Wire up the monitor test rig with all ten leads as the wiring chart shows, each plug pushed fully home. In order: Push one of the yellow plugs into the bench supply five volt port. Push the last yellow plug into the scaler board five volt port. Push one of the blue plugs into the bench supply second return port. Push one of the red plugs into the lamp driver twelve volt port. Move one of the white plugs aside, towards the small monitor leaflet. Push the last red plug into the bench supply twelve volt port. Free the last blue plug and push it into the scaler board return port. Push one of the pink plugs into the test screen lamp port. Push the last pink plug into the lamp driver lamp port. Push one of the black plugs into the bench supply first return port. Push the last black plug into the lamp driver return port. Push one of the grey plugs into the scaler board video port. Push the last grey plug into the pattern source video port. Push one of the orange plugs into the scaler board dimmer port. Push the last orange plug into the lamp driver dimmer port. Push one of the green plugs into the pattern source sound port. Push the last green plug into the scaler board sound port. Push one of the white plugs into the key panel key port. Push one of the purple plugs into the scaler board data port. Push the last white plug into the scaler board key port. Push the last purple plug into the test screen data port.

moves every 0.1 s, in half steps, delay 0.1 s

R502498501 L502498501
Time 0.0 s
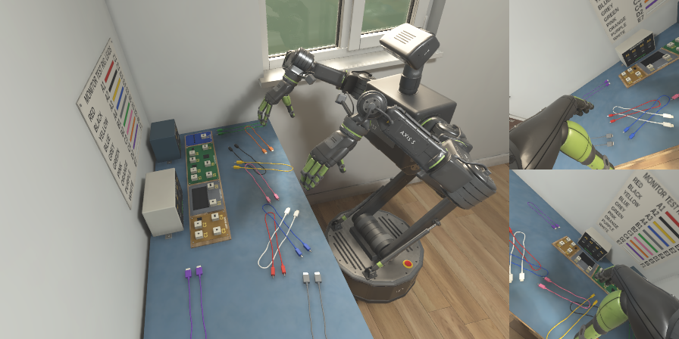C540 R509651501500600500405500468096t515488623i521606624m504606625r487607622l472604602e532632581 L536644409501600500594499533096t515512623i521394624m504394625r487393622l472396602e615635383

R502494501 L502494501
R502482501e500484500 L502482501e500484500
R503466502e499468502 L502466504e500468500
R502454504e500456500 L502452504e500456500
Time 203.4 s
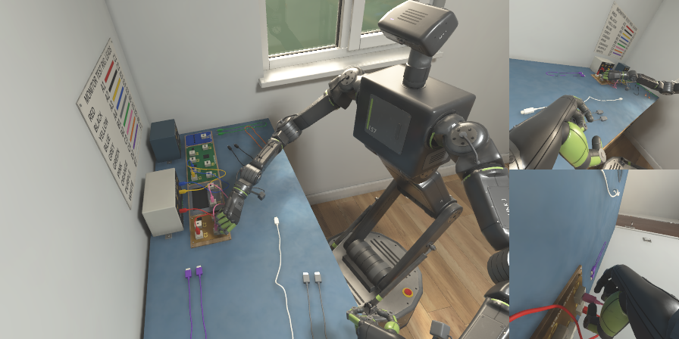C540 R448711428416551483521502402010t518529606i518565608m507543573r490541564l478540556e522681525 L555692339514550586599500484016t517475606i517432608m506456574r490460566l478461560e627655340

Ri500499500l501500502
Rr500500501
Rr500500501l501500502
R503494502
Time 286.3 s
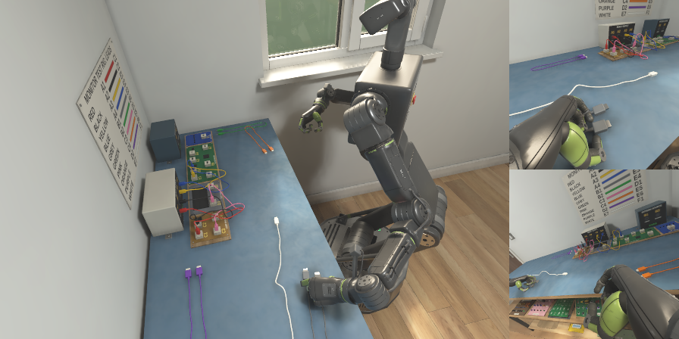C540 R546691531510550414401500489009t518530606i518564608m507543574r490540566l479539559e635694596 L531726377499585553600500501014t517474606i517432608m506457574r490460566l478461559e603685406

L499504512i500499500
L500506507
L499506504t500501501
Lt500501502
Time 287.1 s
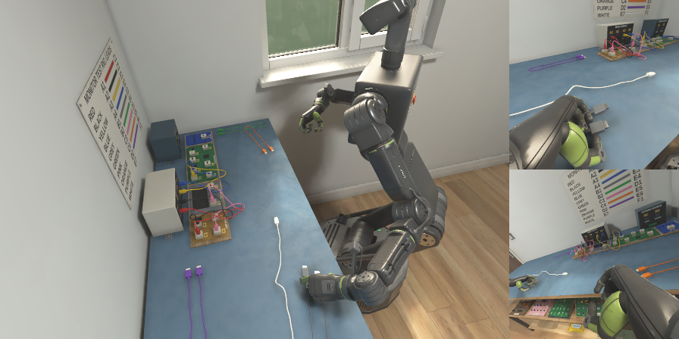C540 R547691531510550414401500489009t518530606i518564608m507543574r490540566l479539559e635694596 L531726378500585553600500500014t517474606i517432607m506457574r490460566l478461559e603685407

Lt501496500i501505500
L499500504i501505500
Lt500498500
Lt500502500i499500500
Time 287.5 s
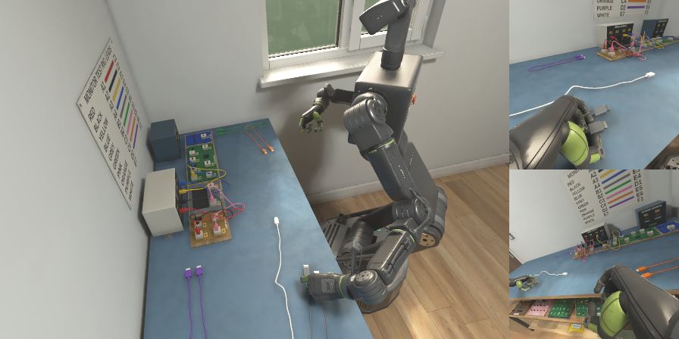C540 R546691531510550414401500489009t518530606i518564608m507543574r490540566l479539559e635694596 L531726379500585553600500501008t518470606i518436608m506457574r490460566l478461559e604685407

Lt500498499i500504498m500500499r500500499l500500499
Lt501493497i502508496m500500497r500500497l501500497
Lt501489496i502511495
Lt501492497i502509496m500500497r500500497l501499497
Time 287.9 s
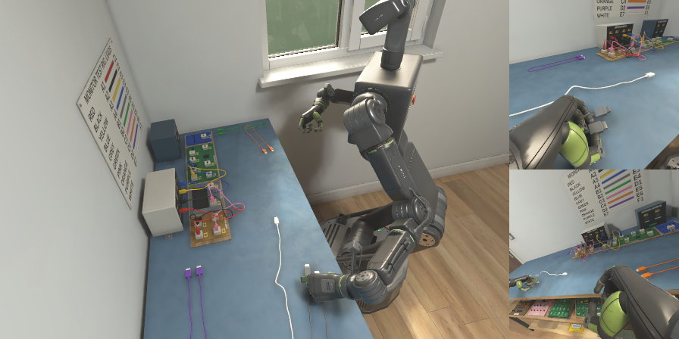C540 R546691531510550414401500489009t518530606i518564608m507543574r490540566l479539559e635694596 L531726379499585553600500501007t518469606i518438607m507457572r490460564l479461558e604685407

Li501508497m500500497r500500497l501499497
Lt500492496i501510496m500500497r500500497
Lt500490496i501511495m500500497r500500497l500500498
Li502512495m500500497r500499497l500500498
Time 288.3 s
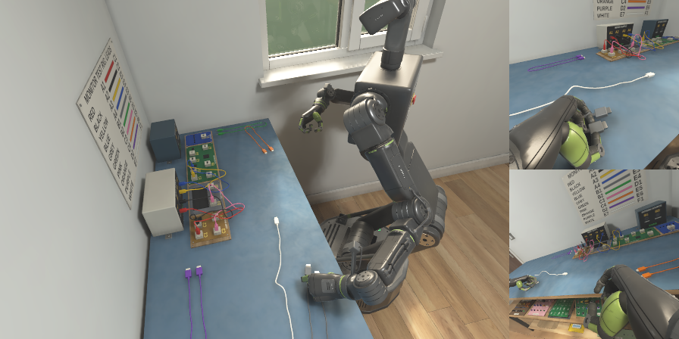C540 R547691531510550414401500489009t518530606i518564608m507543574r490540566l479539559e635694596 L531726379499585553600500500006t518469606i518438608m507457569r490460561l479460555e604685407

L499498502t501488495i502513494m500500497l500500498
L499482502t501486493i503515492m500500497r500499498l500499498
L499458504t501485493r500499498
L497438525t501488494i502513493m500499498
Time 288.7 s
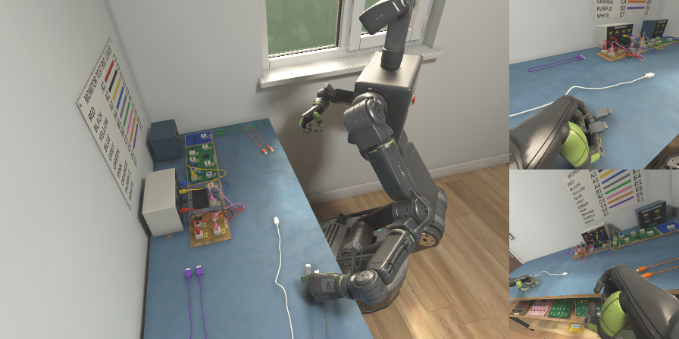C540 R546691531510550414401500489009t518530606i518564608m507543574r490540566l479539559e635694596 L531725379500585553600500501006t518469606i518438608m507457565r490459558l479460552e604685407

L496432554t501493497i502509496m500499498r499499498l500499499
L496442585r499499499
L495456604t501491496i502510495m500499499r500499499
L493468610t501489495i502512494
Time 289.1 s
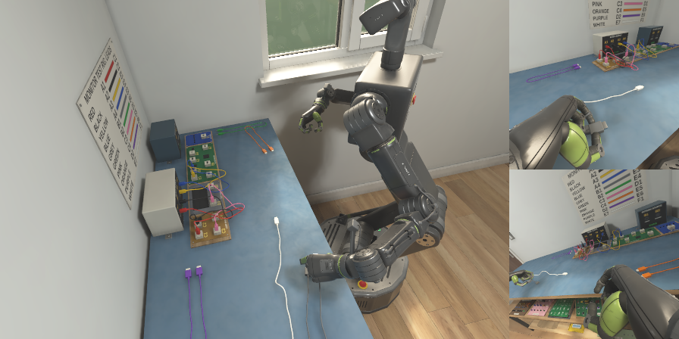C540 R546691530510550414401500489009t518530606i518564608m507543574r490540566l479539559e635694596 L531712389500585553600500501007t518469607i518438608m507456563r490458556l478458551e610684410

L494472609t501488494i502513493r500499500
L495478597t501486493i503514492
L495482580t501485492i503515491
L495488548
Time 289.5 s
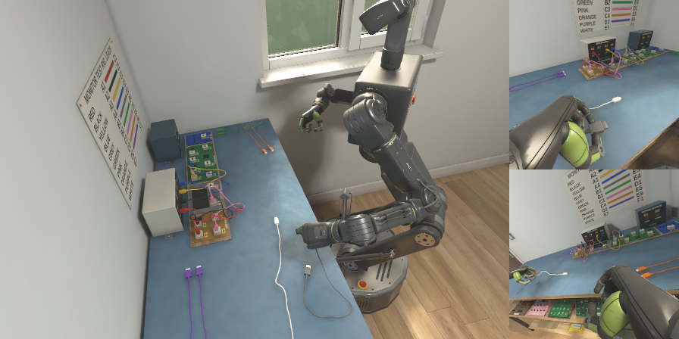C540 R546691531510550414401500489009t518530606i518564608m507543574r490540566l479539559e635694596 L530706412500585553600500501007t518469607i519438608m507455562r490457556l478458551e616686420

Lt501486493i501515492
Lt501487494i502513493
Lt501492496i500509495r500500499
Lt501493497i498508496
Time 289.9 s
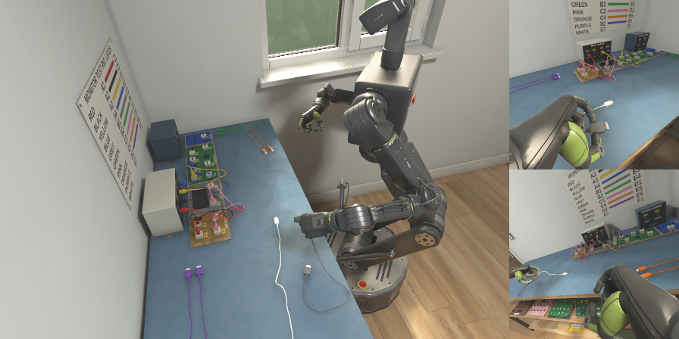C540 R547691531510550414401500489009t518530606i518564608m507543574r490540566l479539559e635694596 L530705418500585553600500501007t518469606i521439609m507455562r490457556l478458551e617687423

Li499508496
B500500498
B500500488
B500500471
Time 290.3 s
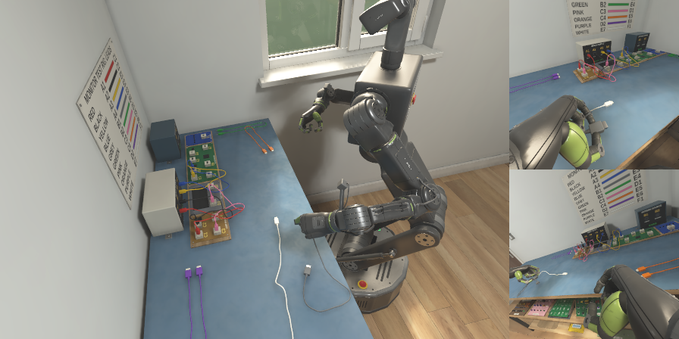C540 R547691531509550414401500489009t518530606i518564608m507543574r490540566l479539559e635694596 L529705418500585553600500500007t518469607i518438608m507455562r490457555l478458550e617687423

B500500454
B500500443
B501500439
B501500443
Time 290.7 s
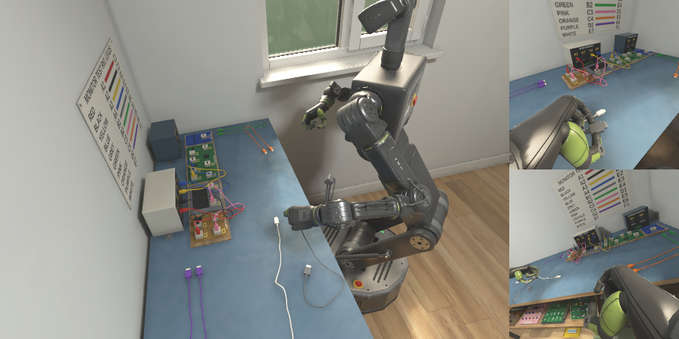C540 R551691538499550413400500501009t518530606i518564608m507543574r490540566l479539559e646694591 L520705428506585553599500488007t518469607i518438608m507455562r490457555l478458550e608687422

B500500455
B500500473
L502498501
hold
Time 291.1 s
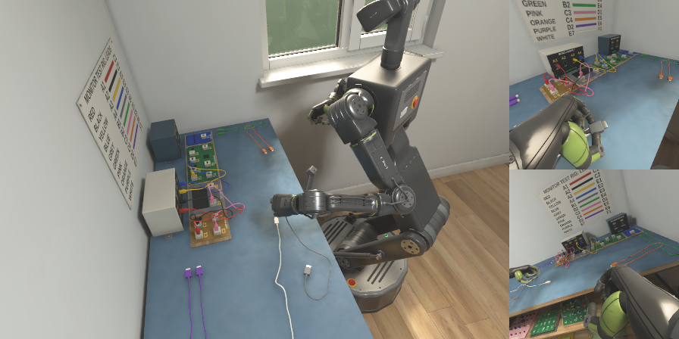C540 R557691545487550414401500515009t518530606i518564608m507543574r490540566l479539559e659694585 L511705440513585552597500475007t518469607i518438608m507455562r490457555l478458550e597687423

hold
hold
L496498529502502501500
L493496561503504502500t500490495i502511495m500500501r500500501
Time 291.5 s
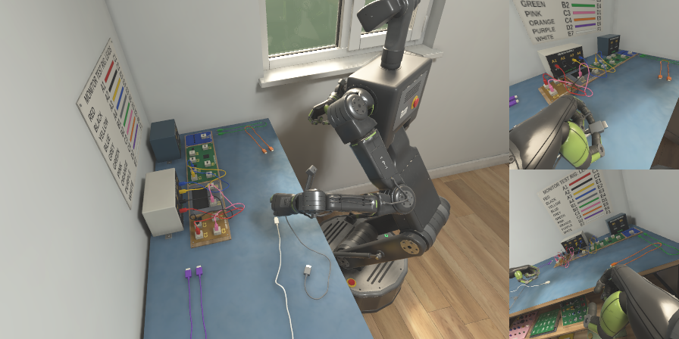C540 R557691545487550414401500515009t518530606i518564608m507543574r490540566l479539559e659694585 L512705440513585552597500475007t518469607i518438608m507455562r490457555l478458550e597687423

L490494591507506505500t500489494i502512494
L489494610508508506500
L489494620509510509500e492516521
L488494621510510510500t501487494i503513493r500500499e492506501
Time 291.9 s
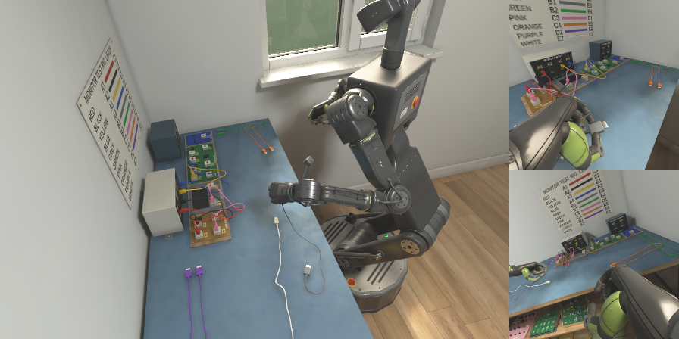C540 R557691545487550414401500515009t518530606i518564608m507543574r490540566l479539559e659694585 L509704461513582555595505470007t518469607i518438609m507455563r490457556l478458551e596692429

L487496618512512511500t501485492i503515491e483496478
L487494618512512514500t502483491i504517490e471490462
L487494618511512515500t502480489i504519488e455492456
L489496620510514517500t502478487i505521486e437500460
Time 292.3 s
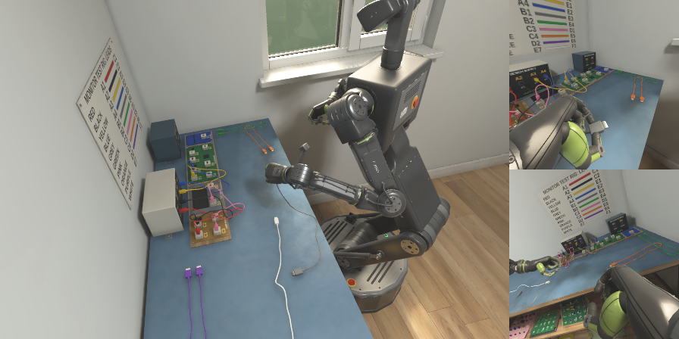C540 R557691545487550414401500515009t518530606i518564608m507543574r490540566l479539559e659694585 L507703484512579560592515463007t518469607i518439608m507455563r490457556l478458551e592691425

L490496621509514519500t502476485i505523484e433520494
L489494622507514522500m500500499e433536526
L489494622504514525500e434544549
L489494622500514527500e438546566
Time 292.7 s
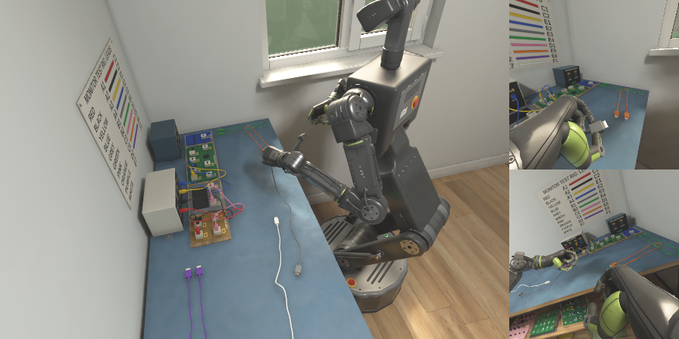C540 R557691545487550414401500515009t518530606i518564608m507543574r490540566l479539559e659694585 L505702510508576564585529455007t518469607i518439609m507455563r490457556l478458550e578695423

L488494621495514528500e434542573
L484494619491512530500e431538583
L464492609486512534500e424532590
L440490595481512538500
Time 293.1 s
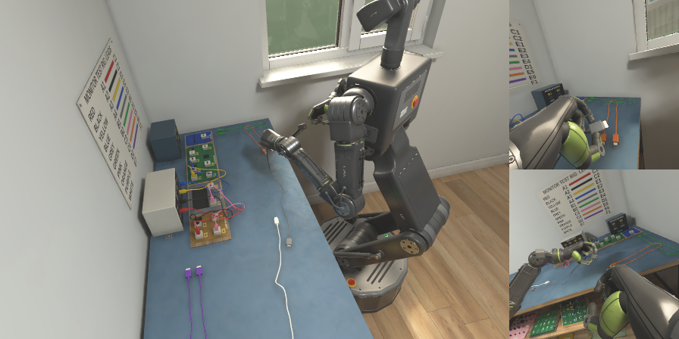C540 R557691545487550414401500515009t518530606i518564608m507543574r490540566l479539559e659694585 L502701536498579562572544446007t518469607i519439609m507455562r490457556l478458550e564704439

L413490556477512540500
L391492519472510539500
L381492492467508540500
L383492481464508541500
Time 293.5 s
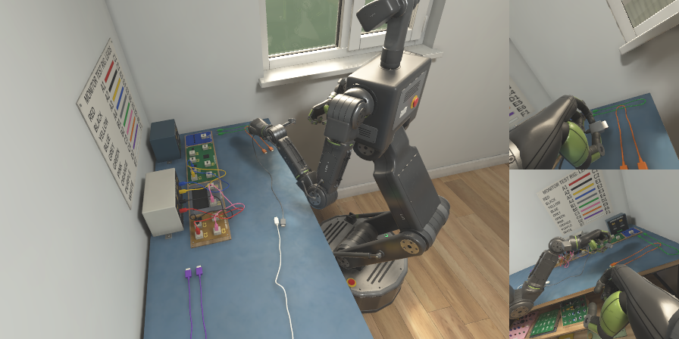C540 R557691546487550414401500515009t518530606i518564608m507543574r490540566l479539559e659694585 L485699549480585549553552432007t518469607i519439609m507455562r490457556l478458550e541705451

L386490478461508538500
L386490481458506539500
L386490481458506539500
L386492481457504536500
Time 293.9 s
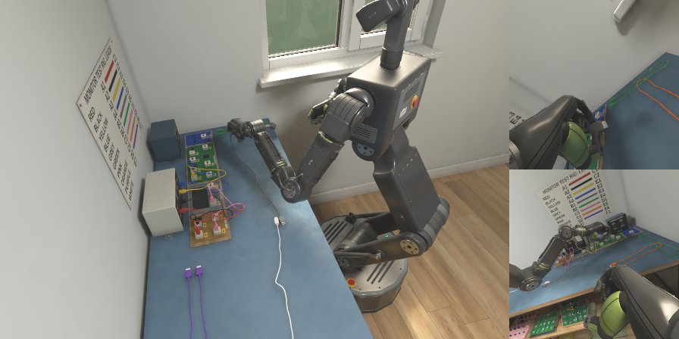C540 R556691546487550414401500515009t518530606i518564608m507543574r490540566l479539559e659694585 L456698544454586522532540414007t518469607i519439609m507455562r490457556l478458550e515691450

L387492479460504533500
L389492480461502531500
L389498480463502528500
L392510480465502525500
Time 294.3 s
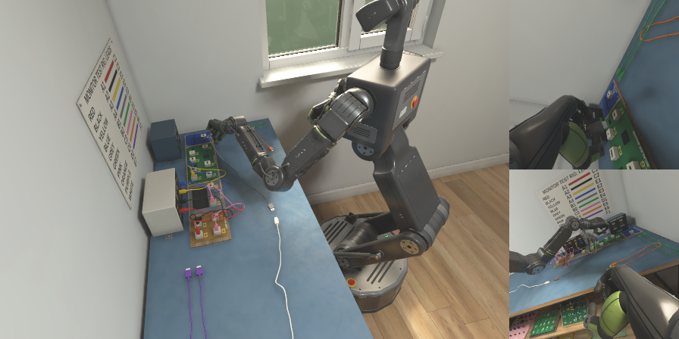C540 R556691546487550414401500515009t518530606i518564608m507543574r490540566l479539559e659694585 L430697539435576499523518404007t518469607i519439609m507455562r490457556l478458550e502681456

L405534482471500521500
L423556487476500517500
L450566491485502511500
L472558495
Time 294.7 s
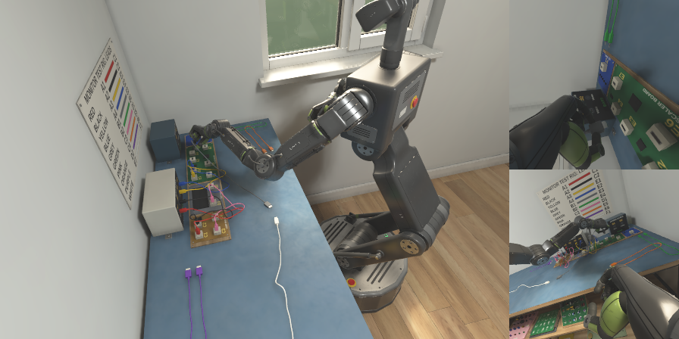C540 R556691546487550414401500515009t518530606i518564608m507543574r490540566l479539559e659694585 L409705535425564484521500402007t518469607i519439609m507455562r490457556l478458550e499677463

L491534499500500503500
L500510500t502478487i504521486
Lt501482490i503518489m500500499r499499499
Lt500487493i502514492l500499499
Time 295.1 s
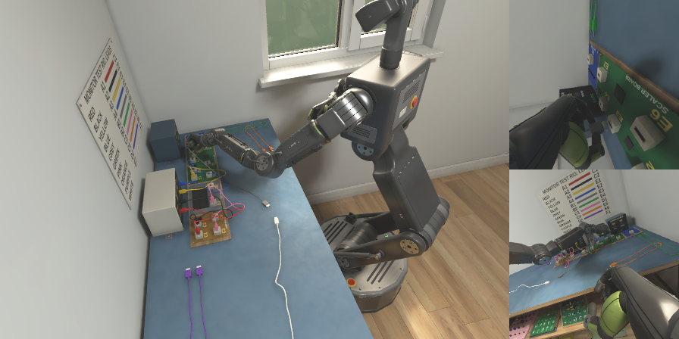C540 R556691545487550414401500515009t518530606i518564608m507543574r490540566l479539559e659694585 L407712534424563484521500402007t518469607i518439609m507455562r490457556l478458550e499677464

Lt500489494i502512494
hold
Lm500500501l500501501
L506496499
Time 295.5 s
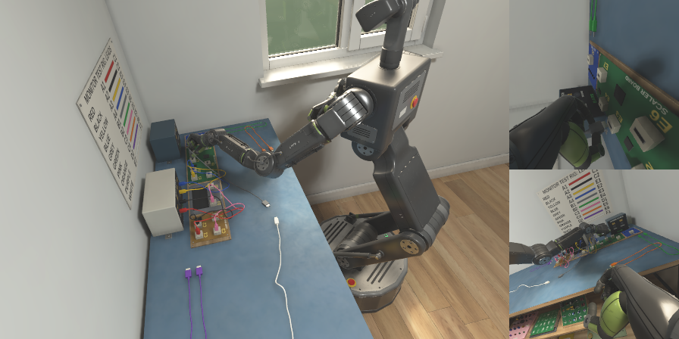C540 R556692546487550414401500515009t518530606i518564608m507543574r490540566l479539559e659694585 L407712534424563484521500402007t518469607i518439609m507455561r489456555l478457550e499677464

hold
L503496500
hold
hold
L503498500499500504500
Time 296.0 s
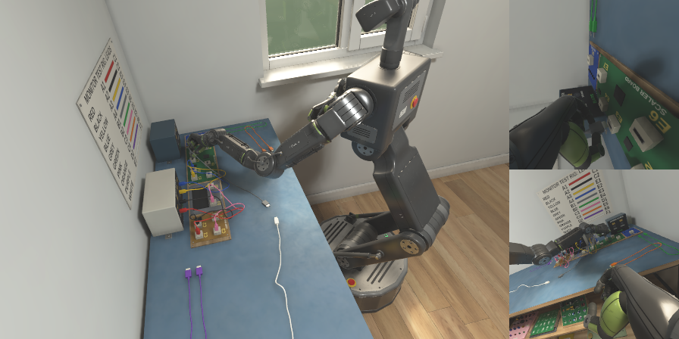C540 R556691546487550414401500515009t518530606i518564608m507543574r490540566l479539559e659694585 L407712534424563484521500402007t518469607i518439609m507455562r489456555l477458550e499678464

L504500498499500512500
L507502497500500517500
L507502497499500519500
L504500498498500516500
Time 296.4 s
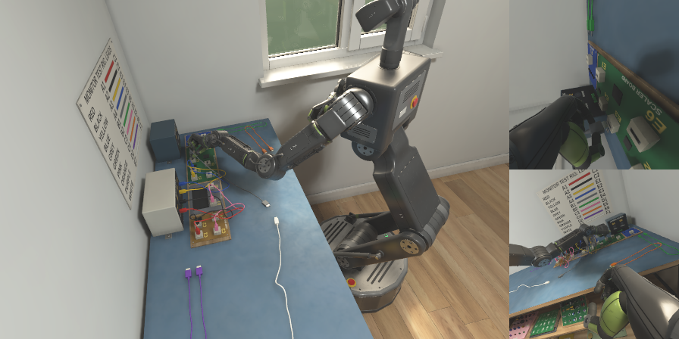C540 R556691546487550414401500515009t518530606i518564608m507543574r490540566l479539559e659694585 L407712534420557484521501402007t518469607i518439609m507455562r489456555l477458550e501680464

L504500498501500513500
L504500498500500507500
hold
hold
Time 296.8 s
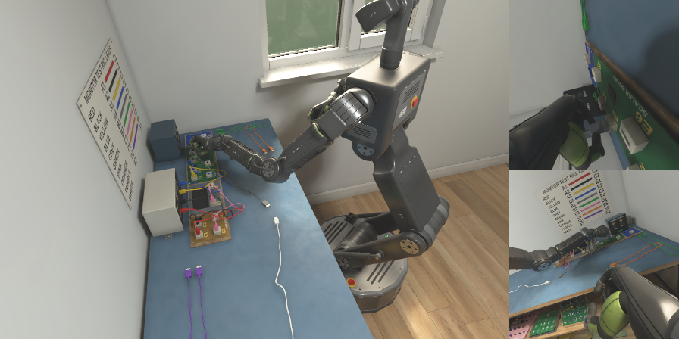C540 R556691546487550414401500515009t518530606i518564608m507543574r490540566l479539559e659694585 L408712534415550484520503402007t518469607i518439609m507455562r489456555l477458550e504683463

hold
hold
hold
L501496498
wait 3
L502498501
L500500503
L502502501
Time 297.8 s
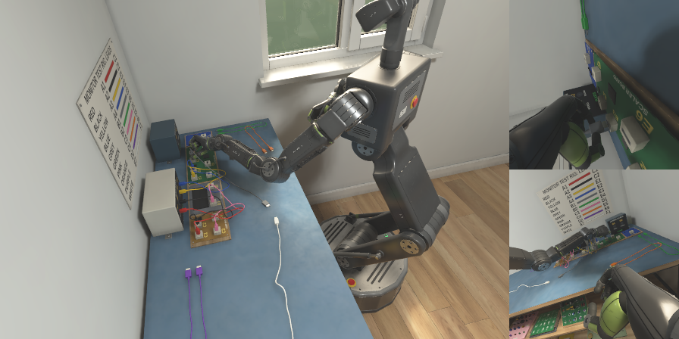C540 R556691546487550414401500515009t518530606i518564608m507543574r490540566l479539559e659694585 L407712534415550484520503402007t518469607i518439609m507455562r489456555l477458550e504683463

L503502500
L501502498
L501502498
L503504500
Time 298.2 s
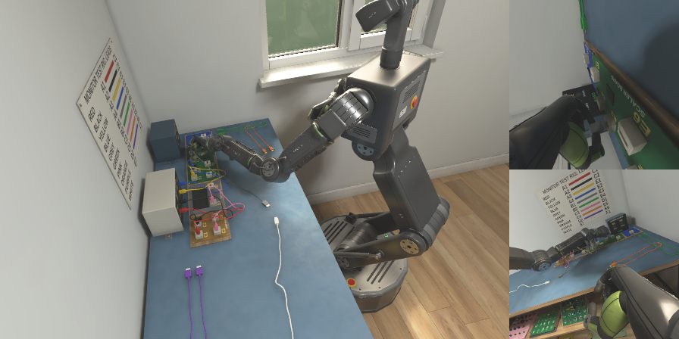C540 R556691546487550414401500515009t518530606i518564608m507543574r490540566l479539559e659694585 L407713534415549484520503402007t518469607i518438609m507455562r489456555l477458550e504683464

L502506501
Lt501486493i503514491r500500501
L503504500t502484492i504517490
Lt502482490i503519488
